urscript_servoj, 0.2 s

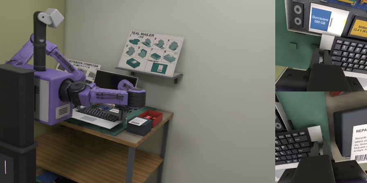R joints 117 81 59 124 -57 -102 73, 405 -327 875, -1 1 -100, 1 -100 -1, 14. L joints 134 8 46 111 -34 -58 86, 403 18 877, 0 0 -100, 1 -100 0, 14. Torso joints 682. Base. Camera -1002 -1056 1486, 88 40 -26, 44 -89 10
servoj([2.0409, 1.4076, 1.0328, 2.1614, -0.9868, -1.7756, 1.2737]) # right
rq_move(216) # right
servoj([2.3442, 0.1310, 0.8097, 1.9328, -0.5853, -1.0195, 1.4950]) # left
rq_move(216) # left
set_torso([0.682])
set_base([0.000, 0.000, 0.0000])

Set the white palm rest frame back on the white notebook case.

servoj([1.9687, 1.1995, 1.0956, 2.0006, -0.9650, -1.6964, 1.2662]) # right
rq_move(254) # right
servoj([2.2906, 0.2010, 0.7692, 1.8152, -0.5715, -1.0978, 1.3795]) # left
rq_move(254) # left
set_base([0.000, 0.000, 0.0006])
